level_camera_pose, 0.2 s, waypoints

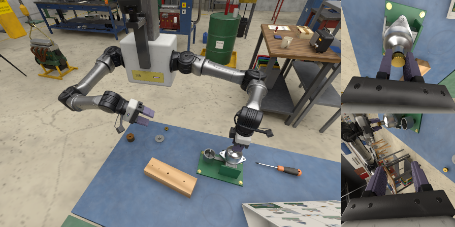R -109 494 493, 87 49 -6, -49 87 3, 52. L 281 593 412, 0 100 0, -29 0 -96, 26. Base. Camera 787, -2 69 73, 100 2 0
R473624373587549494451587503052 L570648353500600500471500404026 B500500500

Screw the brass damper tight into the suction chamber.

R473624374587549494451587503052 L570648353500600500406500465018
